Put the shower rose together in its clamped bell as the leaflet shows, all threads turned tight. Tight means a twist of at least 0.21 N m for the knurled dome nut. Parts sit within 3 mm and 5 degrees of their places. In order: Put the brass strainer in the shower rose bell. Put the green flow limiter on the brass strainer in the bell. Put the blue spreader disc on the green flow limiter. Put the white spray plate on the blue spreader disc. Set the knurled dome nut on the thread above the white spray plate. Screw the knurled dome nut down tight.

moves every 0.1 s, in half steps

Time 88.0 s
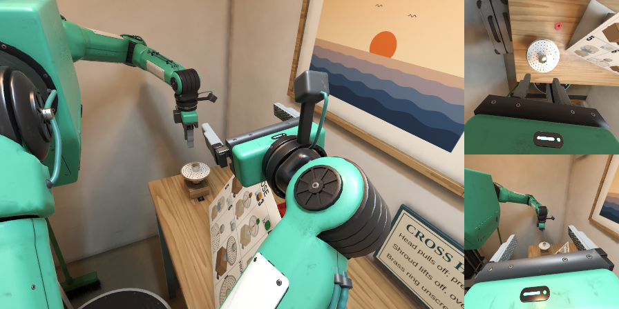C533 R504544343464507593592483537110e469599243 L465621447500600500532500405046e401560516

L496500499
hold
hold
hold
hold
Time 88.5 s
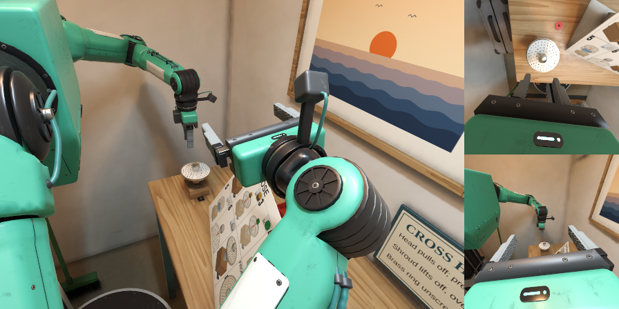C533 R504544343464507593592483537110e469599243 L464621447500600500532500405046e401560516

hold
hold
hold
hold
hold
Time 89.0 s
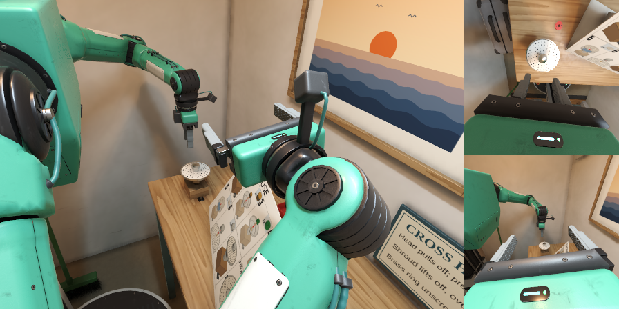C533 R504544343464507593592483537110e469599243 L464621447500600500532500405046e401560516

done
